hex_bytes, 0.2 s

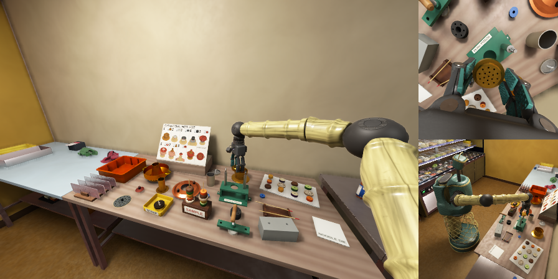R 170 428 746, 2 100 0, -27 1 96, 61. Base. Camera 1452, 0 32 95, 100 0 0

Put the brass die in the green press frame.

83481FA4A7F78147DB887800800800
